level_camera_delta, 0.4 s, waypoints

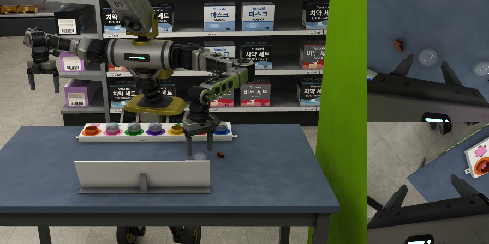R -595 606 1875, 0 100 0, 94 0 -35, 110. L 41 738 1526, 0 100 0, -90 1 -44, 72. Base. Camera 779, -1 38 92, 100 2 0

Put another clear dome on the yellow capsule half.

R500500500500500500500 L500526500500500500500
